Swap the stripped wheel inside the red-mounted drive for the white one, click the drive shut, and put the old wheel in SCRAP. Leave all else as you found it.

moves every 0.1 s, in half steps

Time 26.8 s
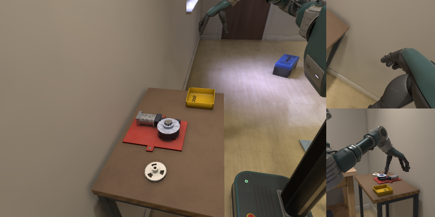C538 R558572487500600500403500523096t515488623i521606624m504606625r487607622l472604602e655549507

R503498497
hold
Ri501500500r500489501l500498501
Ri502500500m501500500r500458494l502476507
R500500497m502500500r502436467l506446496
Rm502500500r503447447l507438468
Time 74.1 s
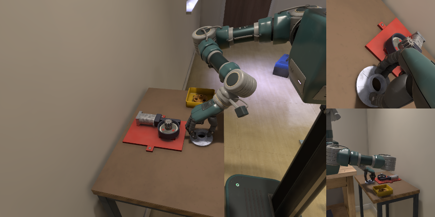C538 R526626370500600500400500505033t515522624i524570625m506571625r490540566l478539559e542571451

R501498499t503532489i498485496m499485495l501501497
R501488499m499484495r500500497
R501474499r500500497l501500498
R500450497i498484496l500500498e496478502
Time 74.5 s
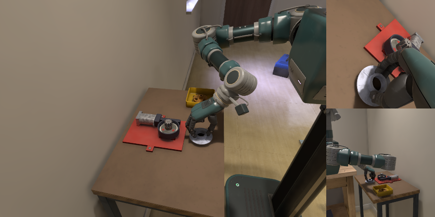C538 R526623370500600500400500505031t515525624i524571625m505571625r490540562l479540556e541569451

R493432499m500484494r500500497l500500498e496472504
R476422502
R458424508r500501497l500501498
R435446511
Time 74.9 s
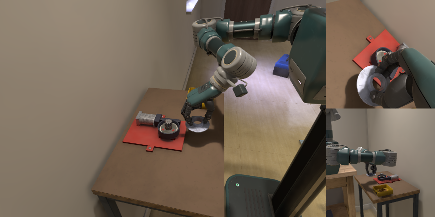C538 R521607371500600500400500505031t515525624i524571625m505571625r490540559l479540554e541561453

R420472516
R413490518r500501498l500501498
R417500516
R437510513
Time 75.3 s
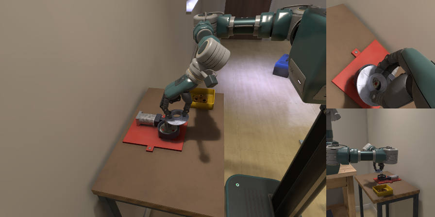C538 R503604376500600500400500505031t515525624i524571625m505571625r490542557l478541552e542557456

R458516508t502530490r499501499
R480522501
R496522499
R503514497
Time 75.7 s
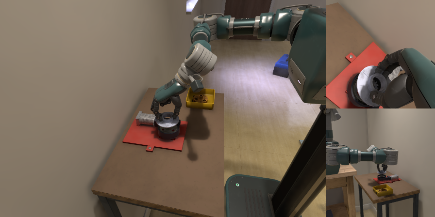C538 R497608377500600500400500505031t515525624i524570625m505571625r490542556l478542551e542559457

hold
hold
hold
R503500497
R503502497
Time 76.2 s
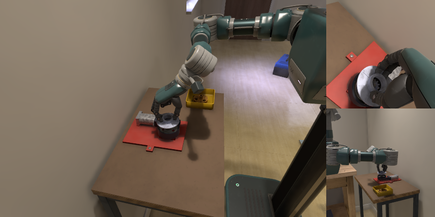C538 R497609377500600500400500505031t515524624i524570625m505571625r490542556l478542551e542560457

R504504498
R503508497
R503510497
R503512497
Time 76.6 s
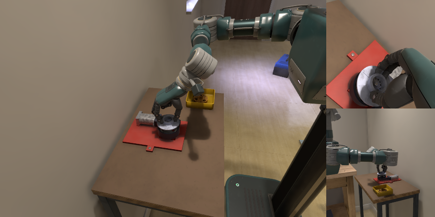C538 R498611377500600500400500505031t515524624i524570625m505571625r490542556l478542551e542561457

R501510499
R501510499
R501510499
R501512496
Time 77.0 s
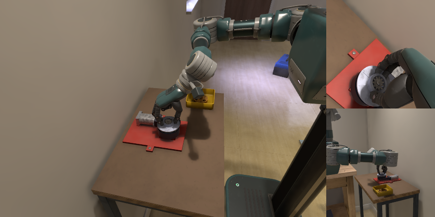C538 R498613377500600500400500505031t515524624i524570625m505571625r490542556l478542551e543562457

R501512496
R503510497
R501510499
R501510499
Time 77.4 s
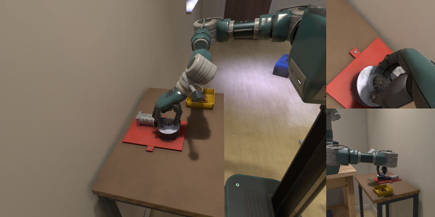C538 R498615377500600500400500505031t514524624i524570625m505570625r490542556l478542551e543563457

R501514499
R501518499
R501522499
R501526499
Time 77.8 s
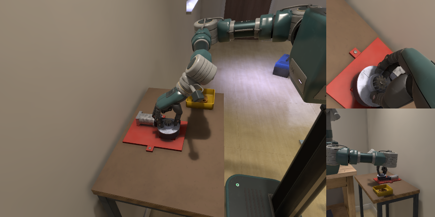C538 R498616377499600500400499505031t514524624i524570625m505570625r490542556l478542551e543563457

R501530499
R501536499
R500500497
R501500499
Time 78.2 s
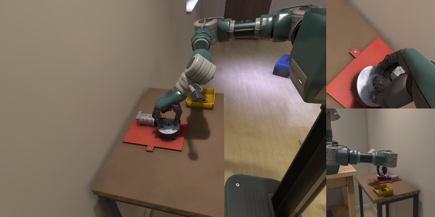C538 R497616377501600500400501505031t514523624i524569625m505570625r490542556l478542551e543563456

hold
Rt504532488i498487496m500486495r500501500
hold
hold
R504500498
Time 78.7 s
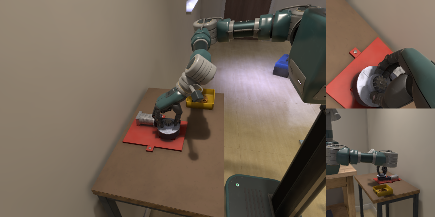C538 R498616377500600500400500505031t514524624i524569625m505570625r490543556l478542551e542563456

R504496498
hold
R501494499
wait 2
R503496497t502523493i498488497m500488496
R503498497t501508498i499496499m500496499
Rt500499500i500501500m500501500
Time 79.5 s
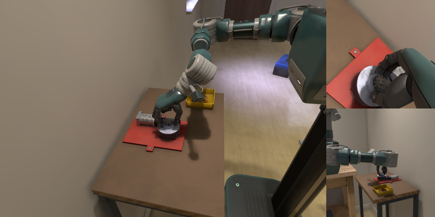C538 R498615377500600500400500505032t514524624i524571625m505571625r490543556l478542551e543563457

Rt500499500i500501500m500501500
R501494499t500498500i500502500m500501500
R501486499t500498500i500502500m500502500
R501470499t500493500i500505500m500505500r500499501l500499501
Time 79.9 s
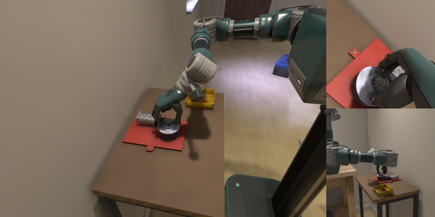C538 R498614377500600500400500505037t514521624i524573625m505573626r490543556l478542551e543562457

R503456500t500496500i500503500m501504500r500499502
R510436507t501492500i500508500m501508500r500498506l501498505
R522424520t501489500i500512500m501511500r500500505l500500504
R541432541t501485500i500516500m500516500r500499503l501499503
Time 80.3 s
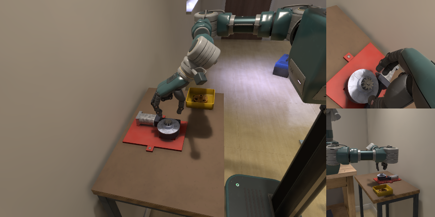C538 R500601379500600500400500505054t515513624i524582626m506582626r490541561l478540555e543555459

R555450556t500483500i500517500m500517500r500500502l500500502
R556470557t500482499i499514500m500518499r500500502
R547486549t500485499i499511500m500514500r500500502l500500502
R534496531i500508499r500500502
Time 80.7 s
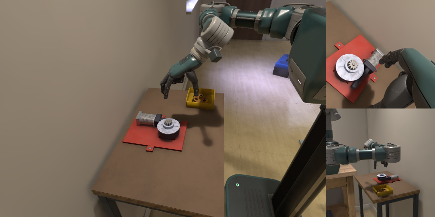C538 R511594391499600500400499505096t515492624i523602625m506603625r490541563l478540557e551551472

R522500517m500503500r500500502l501500502
R510500507t500499500r500500502
hold
Rr500499501l500499501
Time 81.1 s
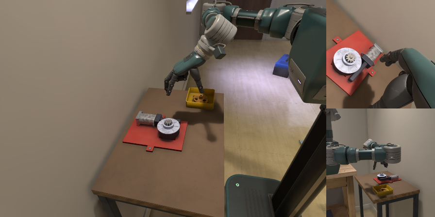C538 R514594394500600500400500505096t515488623i524606624m506606625r490541565l479540559e553551474

hold
hold
hold
Rl501500500
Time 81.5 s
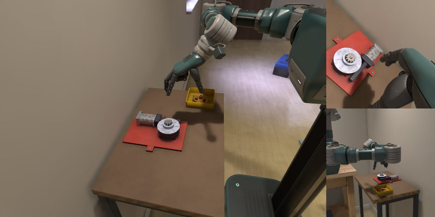C538 R514594394500600500400500505096t515488623i524606624m506606625r490540566l478539560e553551474

hold
hold
hold
hold
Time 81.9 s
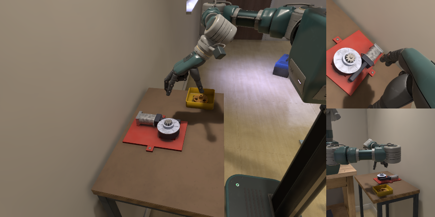C538 R514594394500600500400500505096t515488623i524606624m506606625r490540566l479539560e553551474

done
